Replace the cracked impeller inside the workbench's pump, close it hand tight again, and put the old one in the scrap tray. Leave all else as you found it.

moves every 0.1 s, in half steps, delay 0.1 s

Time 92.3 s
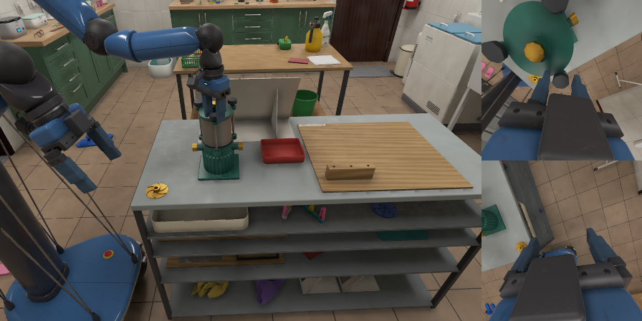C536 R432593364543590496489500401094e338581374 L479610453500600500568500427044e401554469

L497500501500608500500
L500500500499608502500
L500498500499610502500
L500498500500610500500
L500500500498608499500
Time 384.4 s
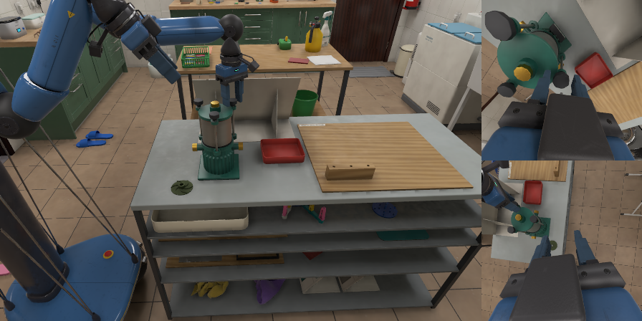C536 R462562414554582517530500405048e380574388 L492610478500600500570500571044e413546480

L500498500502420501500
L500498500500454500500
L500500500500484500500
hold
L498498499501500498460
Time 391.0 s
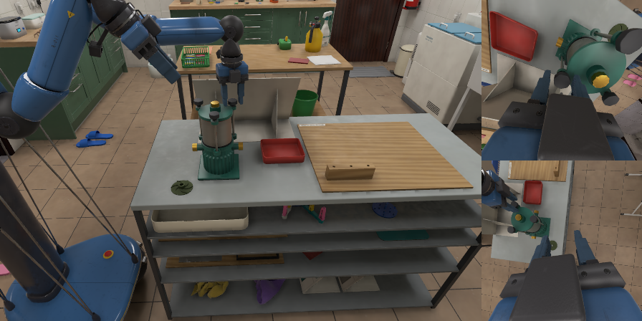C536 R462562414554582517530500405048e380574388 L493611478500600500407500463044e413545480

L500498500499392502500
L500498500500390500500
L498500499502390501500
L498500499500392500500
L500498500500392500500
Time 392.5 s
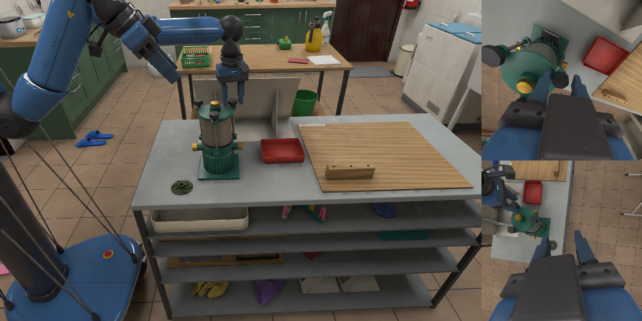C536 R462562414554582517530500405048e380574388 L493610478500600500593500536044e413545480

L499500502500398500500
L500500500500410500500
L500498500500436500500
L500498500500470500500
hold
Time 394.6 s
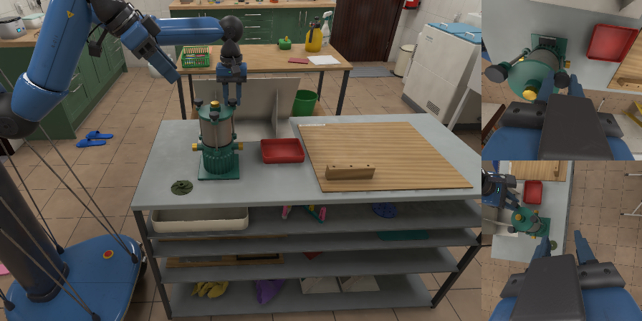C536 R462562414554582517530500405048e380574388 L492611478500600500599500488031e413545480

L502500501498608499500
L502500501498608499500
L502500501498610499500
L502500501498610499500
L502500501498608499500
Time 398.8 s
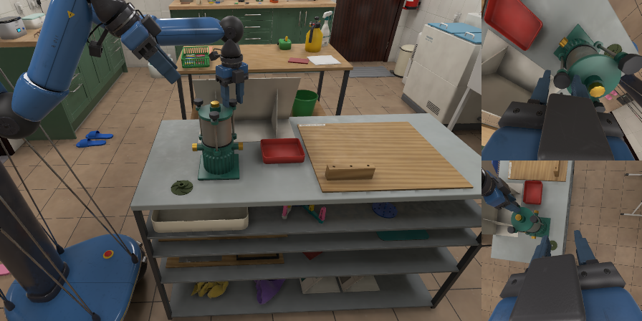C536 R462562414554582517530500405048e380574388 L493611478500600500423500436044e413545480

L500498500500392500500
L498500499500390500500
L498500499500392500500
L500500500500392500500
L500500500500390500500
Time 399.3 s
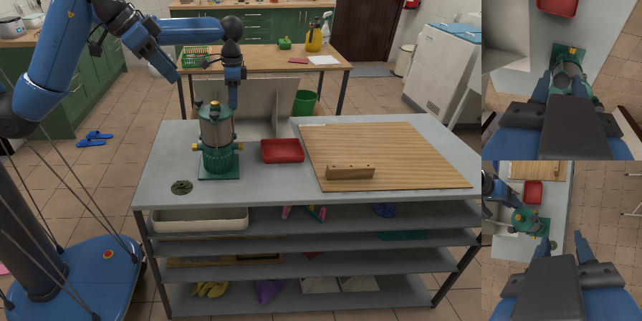C536 R462562414554582517530500405048e380574388 L493611478500600499516499401044e413545480

L500498500500390500500
L500498500500392500500
L498500499500392500500
L498500499500392500500
L499500502500392500500
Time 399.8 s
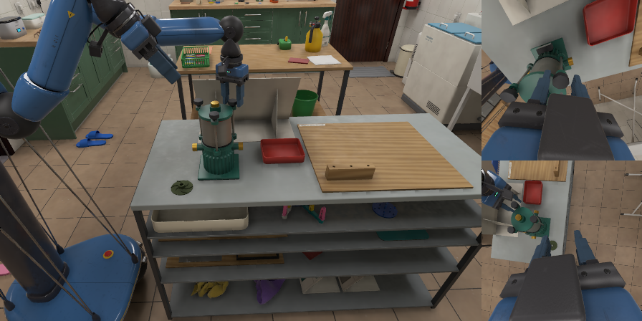C536 R462562414554582517530500405048e380574388 L493611478501600500594499465044e413546480

L499500502500390500500
L500500500500390500500
L500498500500392500500
L500498500500394500500
L500500500500402500500
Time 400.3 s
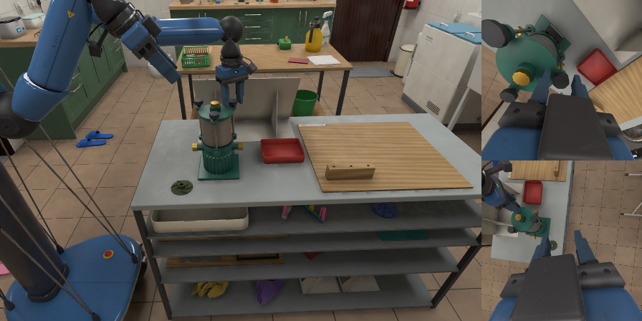C536 R462562414554582517530500405048e380574388 L493611478501600500578499563044e413546480

L500500500500418500500
L500498500500454500500
hold
L498498499500498500500
L498498499500500500460
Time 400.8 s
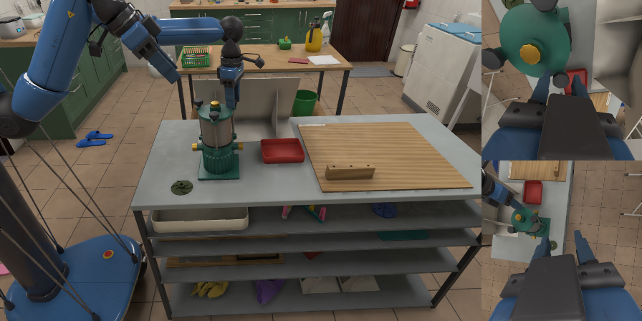C536 R462562414554582517530500405048e380574388 L493611478500600500529500596044e413545480

L500500500500500500460
L500500500500500500460
hold
L500500500500500500465
L499500502
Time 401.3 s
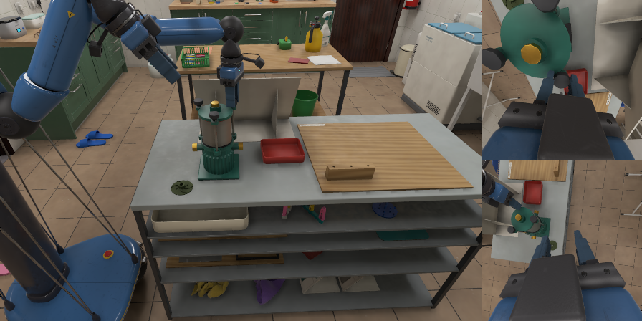C536 R462562414554582517530500405048e380574388 L493611478500600500529500596031e413545480

L499500502500508500500
L499500502500546500500
L499500502500588500500
L499500502500606500500
L499500502500608500500
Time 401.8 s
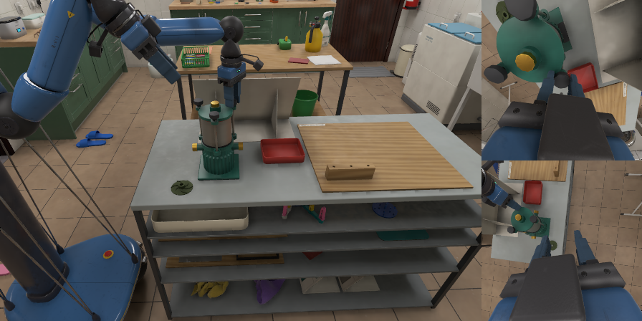C536 R462562414554582517530500405048e380574388 L493611478500600500560500580031e413545480

L501500503500610500500
L501500503500610500500
L501500503500608500500
L501500503500608500500
L501500503500610500500
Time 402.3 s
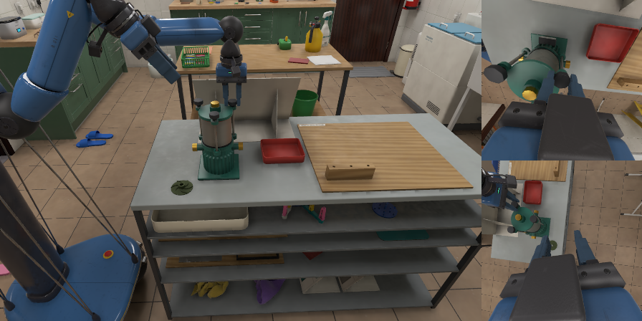C536 R462562414554582517530500405048e380574388 L492611478500600500599500489031e413545480

L501500503498610499500
L502500504498610499500
L503500502500608500500
L503500502500608500500
L503500502498610499500
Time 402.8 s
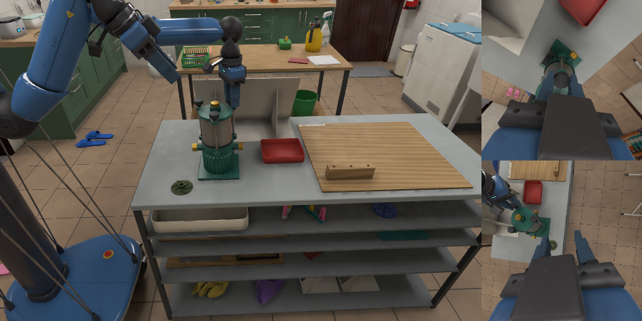C536 R462562414554582517530500405048e380574388 L492611478500600500540500408031e413545480

L503500502498610499500
L502500501498608499500
L502500501498608499500
L503500499498610499500
L503500499498610499500
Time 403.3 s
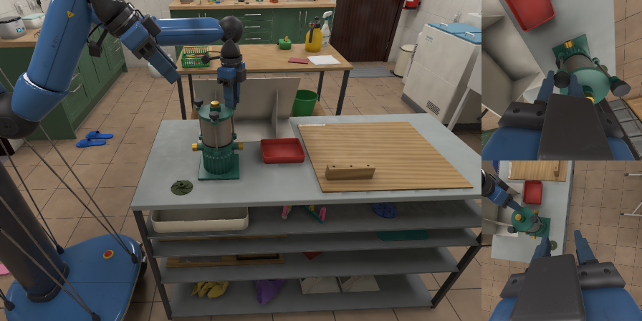C536 R462562414554582517530500405048e380574388 L492611478500600500441500419031e413546480

L503500499499602502500
L503500499499566502500
L503500499500526500500
hold
hold
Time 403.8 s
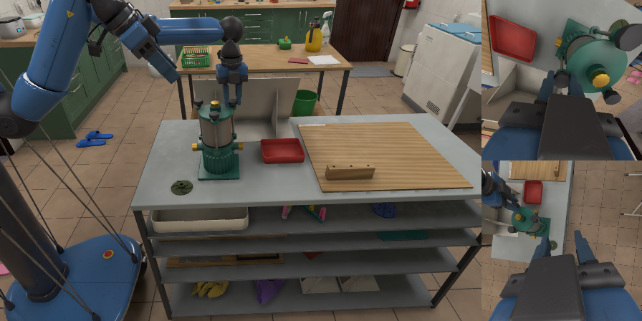C536 R462562414554582517530500405048e380574388 L492611478500600500402500478031e413545480

hold
L501500498500500500514
L501500498500500500513
hold
hold
hold
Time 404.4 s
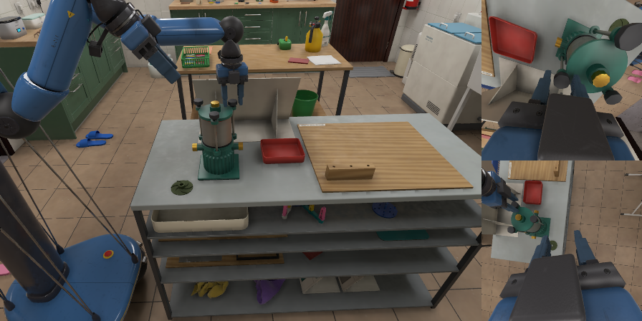C536 R462562414554582517530500405048e380574388 L493611478500600500402500479045e413545480

hold
L499498502
hold
hold
hold
hold
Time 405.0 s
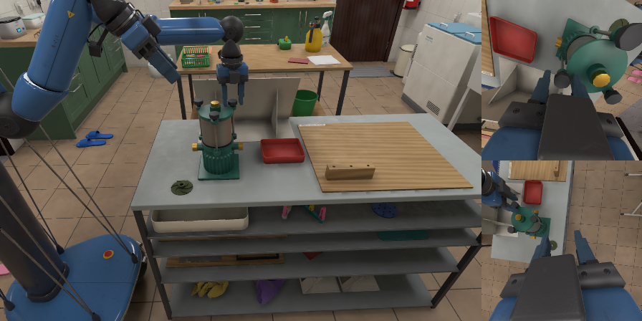C536 R462562414554582517530500405048e380574388 L493611478500600500402500479044e413545480

hold
L498478499
L498458499
L498462496500496500500
L495474493499488502500
L492482486499468502500
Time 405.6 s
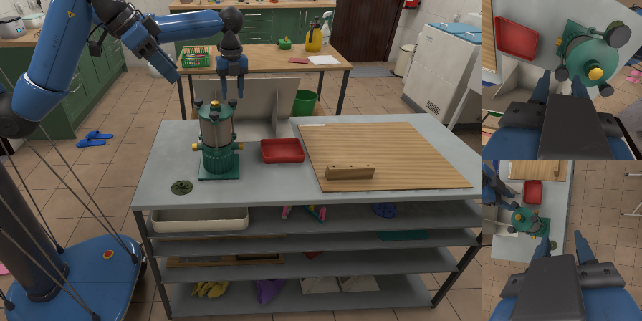C536 R462562414554582517530500405048e380574388 L492604478500600500403500476044e412546480

L490484478500448500500
L484484468500426500500
L480484463500408500500
L479486465500400500500
L478490469500396500500
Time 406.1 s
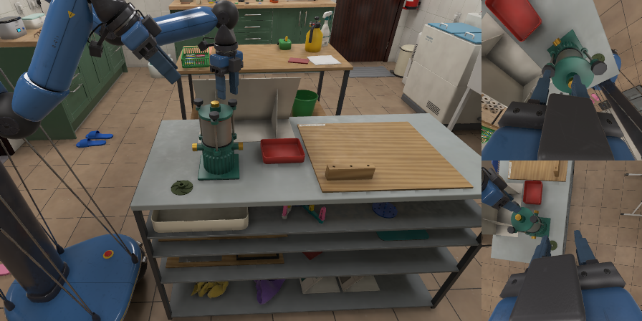C536 R462562414554582517530500405048e380574388 L488600470500600500438500422044e410549477

L479496472499396502500
L480502475499396502500
L480506470500396500500
L481510464500396500500
L482512462500398500500
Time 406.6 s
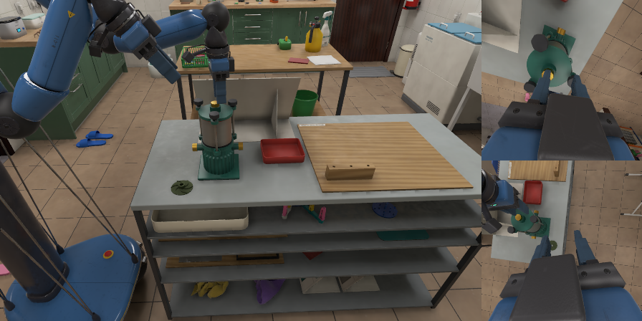C536 R462562414554582517530500405048e380574388 L483600462501600500532500405044e405554473

L483514461500402500500
L487512467500418500500
L490508473500440500500
L495506485499466502500
hold
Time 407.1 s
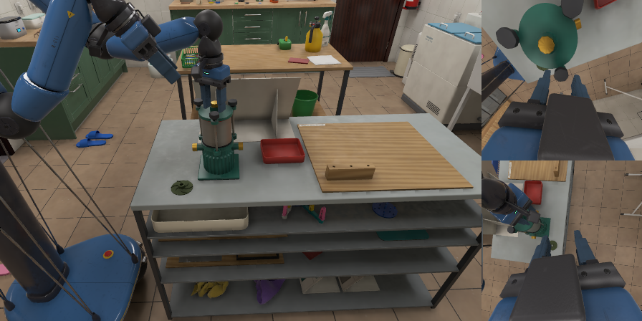C536 R462562414554582517530500405048e380574388 L479603453500600500588500452044e402557469

hold
hold
hold
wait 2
L499514502
L497528501
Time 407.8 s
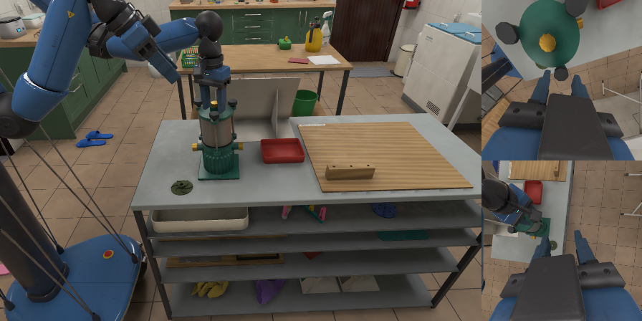C536 R462562414554582517530500405048e380574388 L479603453500600500589500454044e402557469

L497530501
L500522500
L500512500501500498500
hold
hold
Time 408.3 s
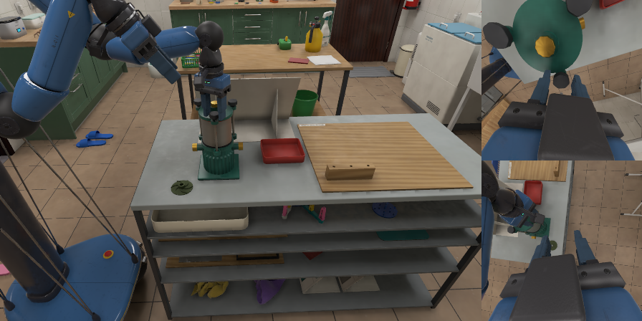C536 R462562414554582517530500405048e380574388 L479609453500600500589500454044e401558469

hold
L500500500500500500460
L500500500500500500460
L500498500500500500460
L498498499500500500460
hold
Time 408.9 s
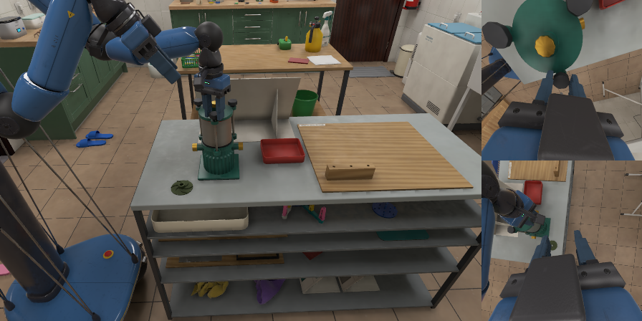C536 R462562414554582517530500405048e380574388 L479610453500600500589500454031e401558469

hold
hold
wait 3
L500500500500516500500
L500500500500536500500
L500500500500566500500
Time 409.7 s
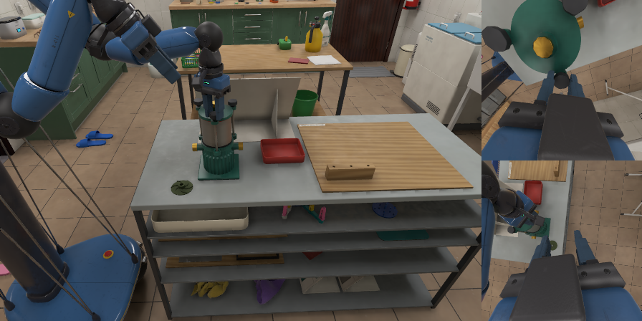C536 R462562414554582517530500405048e380574388 L479610453500600500584500446031e401558469

L500500500500594500500
L500500500500606500500
L498500499500610500500
L498500499500610500500
L498500499499610502500
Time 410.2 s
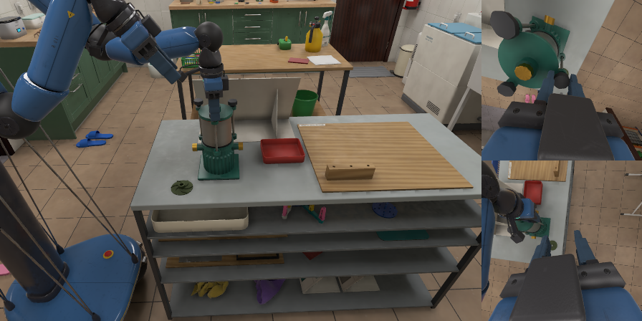C536 R462562414554582517530500405048e380574388 L479610453500600500508500400031e401558469

L500500500500608500500
L499500502500608500500
L499500502500610500500
L499500502500610500500
L499500502499610502500
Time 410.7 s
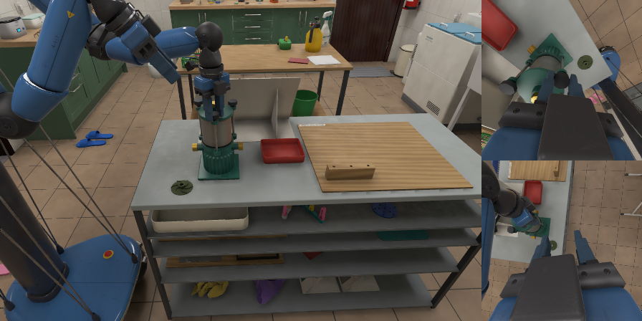C536 R462562414554582517530500405048e380574388 L479610453500600500418500443031e401558469

L499500502499608502500
L499500502500608500500
L499500502499610502500
L501500503499610502500
L501500503500608500500
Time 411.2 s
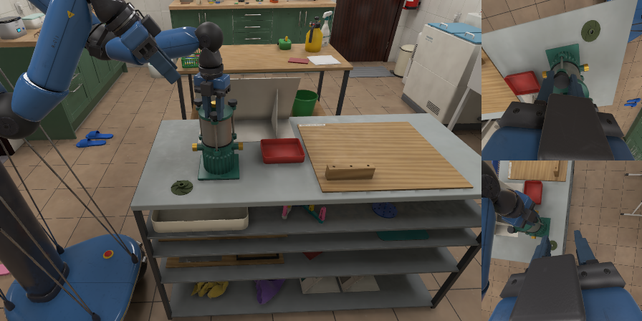C536 R462562414554582517530500405048e380574388 L479610452500600500410500543031e401558469

L501500503500608500500
L502500501500608500500
L502500501500592500500
L502500501500572500500
L502500501500540500500
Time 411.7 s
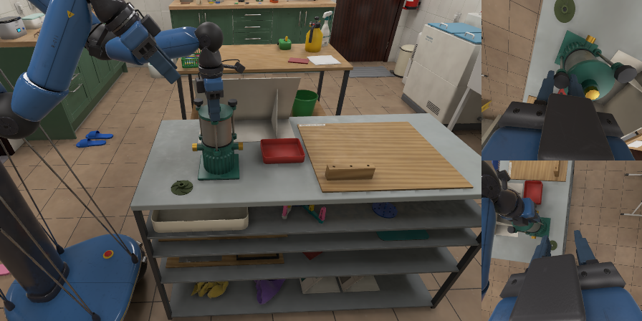C536 R462562414554582517530500405048e380574388 L479610453500600500482500598031e401558469

L502500501500514500500
hold
hold
L502500501500498500515
L502500501500498500513
hold
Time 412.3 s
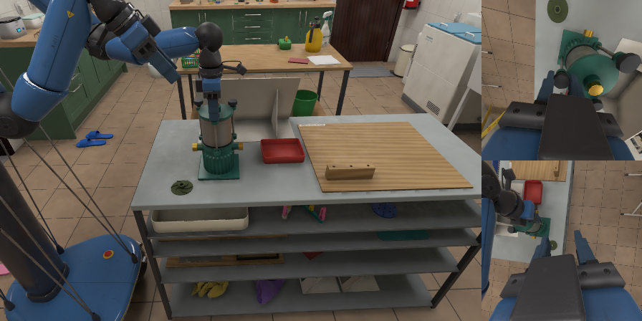C536 R462562414554582517530500405048e380574388 L479610453500600500494500600031e401558469

hold
L500500500500492500500
L498500499500454500500
L498498499500412500500
L500498500500394500500
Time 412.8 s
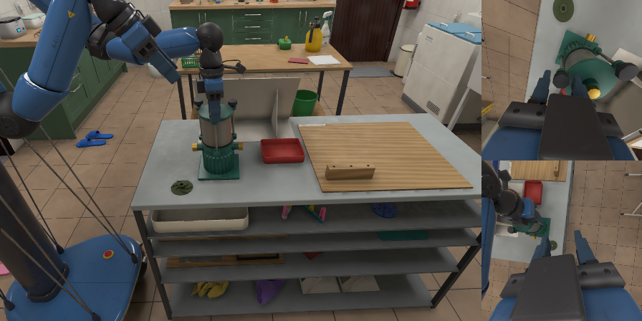C536 R462562414554582517530500405048e380574388 L479610453500600500470500595044e401558469

L500498500500392500500
L500500500500392500500
L500500500500390500500
L500500500500390500500
L498500499502392501500
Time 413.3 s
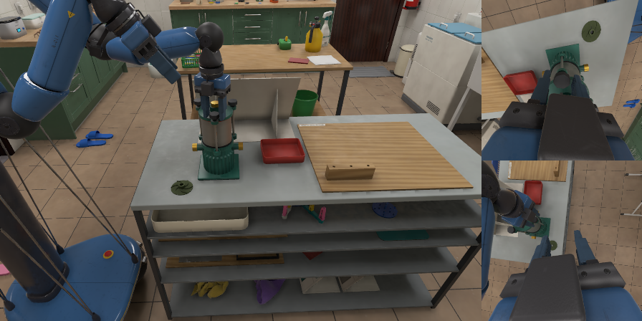C536 R462562414554582517530500405048e380574388 L479610453500600500402500522044e401558469

L498500499502390501500
L500498500500390500500
L500498500500392500500
L500500500500392500500
L500500500500390500500
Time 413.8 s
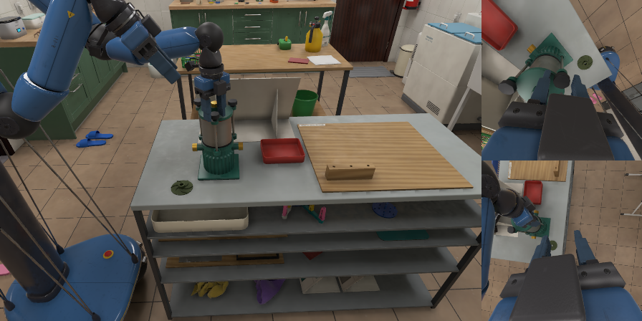C536 R462562414554582517530500405048e380574388 L479610453500600500432500427044e401558469

L500500500500390500500
L500498500500392500500
L498498499500392500500
L498498499500390500500
L499500502500390500500
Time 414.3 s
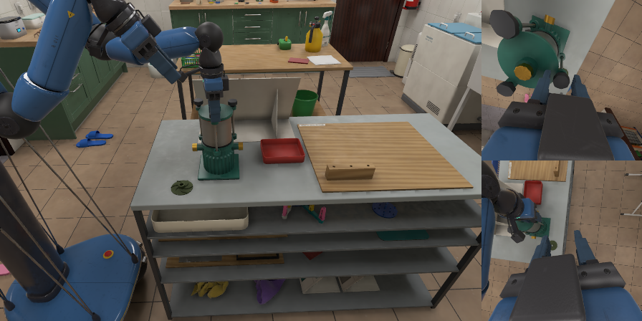C536 R462562414554582517530500405048e380574388 L479610453500600500529500404044e401558469

L499500502500392500500
L500500500500392500500
L500500500500390500500
L500498500500390500500
L500498500500392500500
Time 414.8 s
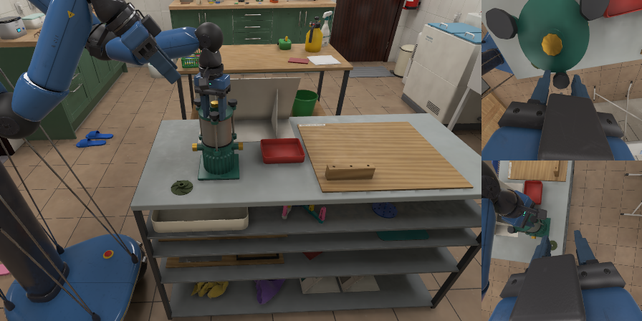C536 R462562414554582517530500405048e380574388 L479610453500600500598500478044e401558469

L500498500500392500500
L498500499500390500500
L498500499500392500500
L500500500500404500500
L500500500500420500500
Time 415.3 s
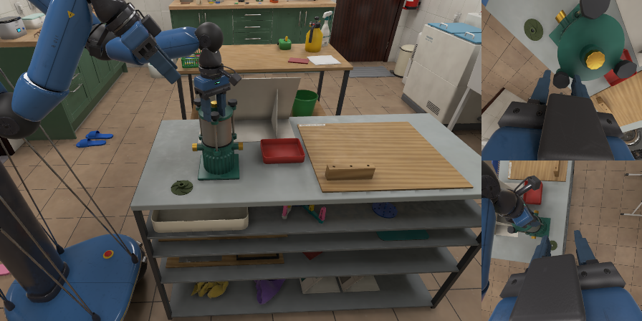C536 R462562414554582517530500405048e380574388 L479610453500600500569500572044e401558469

L500500500500452500500
hold
hold
L498498499500500500460
L498498499500500500460
L499500502500500500460
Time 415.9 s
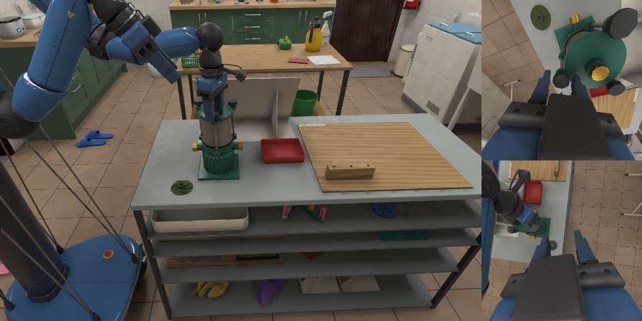C536 R462562414554582517530500405048e380574388 L479610453500600500545500589044e401558469

L499500502500500500460
hold
hold
L500500500500508500500
L500500500500546500500
